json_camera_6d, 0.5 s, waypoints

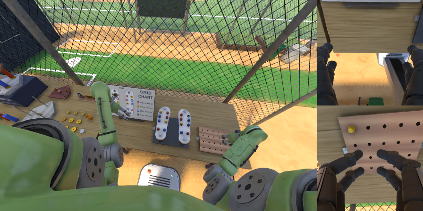R 503 262 772, 2 45 89, -98 -17 11, 23, tips 18 -20 147, 18 20 146, -18 20 146, -18 -20 146. L -281 69 718, 0 57 82, 98 15 -10, 126, tips 18 74 147, 18 -74 147, -18 -74 147, -18 74 147. Base. Camera 917, 0 -57 -82
{"right": {"position": [0.503, 0.262, 0.772], "rotation": [-0.205, 0.876, -0.437, -0.979, -0.173, 0.112], "gripper": 0.023, "thumb": [0.018, -0.020, 0.147], "index": [0.018, 0.020, 0.146], "middle": [-0.018, 0.020, 0.146], "ring": [-0.018, -0.020, 0.146]}, "left": {"position": [-0.281, 0.069, 0.718], "rotation": [0.177, -0.812, 0.557, 0.984, 0.146, -0.099], "gripper": 0.126, "thumb": [0.018, 0.074, 0.147], "index": [0.018, -0.074, 0.147], "middle": [-0.018, -0.074, 0.147], "ring": [-0.018, 0.074, 0.147]}, "base": [0.000, 0.000, 0.000]}

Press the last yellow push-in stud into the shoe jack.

{"right": {"position": [0.549, 0.322, 0.806], "rotation": [-0.315, 0.851, -0.419, -0.948, -0.262, 0.181], "gripper": 0.024, "thumb": [0.018, -0.020, 0.147], "index": [0.018, 0.020, 0.146], "middle": [-0.018, 0.020, 0.146], "ring": [-0.018, -0.019, 0.146]}, "left": {"position": [-0.281, 0.069, 0.718], "rotation": [0.177, -0.812, 0.556, 0.984, 0.146, -0.099], "gripper": 0.126, "thumb": [0.018, 0.074, 0.147], "index": [0.018, -0.074, 0.147], "middle": [-0.018, -0.074, 0.147], "ring": [-0.018, 0.074, 0.147]}, "base": [0.000, 0.000, 0.000]}
